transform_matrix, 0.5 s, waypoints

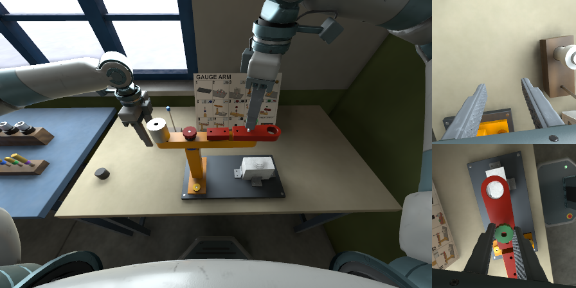R 428 -95 312, 0 0 -100, -94 34 0, 29. L 520 258 142, 0 0 -100, 100 1 0, 57. Base. Head 0 50. Camera 132 1 565, 64 0 -77, 0 -100 0
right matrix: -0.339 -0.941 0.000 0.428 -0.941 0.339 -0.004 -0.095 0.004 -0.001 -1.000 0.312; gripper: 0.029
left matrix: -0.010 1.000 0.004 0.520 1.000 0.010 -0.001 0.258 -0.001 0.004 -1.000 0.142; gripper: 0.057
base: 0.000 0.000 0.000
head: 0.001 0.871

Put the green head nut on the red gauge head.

right matrix: -0.340 -0.941 0.000 0.429 -0.941 0.340 -0.004 -0.094 0.004 -0.001 -1.000 0.300; gripper: 0.000
left matrix: -0.010 1.000 0.004 0.520 1.000 0.010 0.000 0.258 0.000 0.004 -1.000 0.141
head: 0.000 0.871
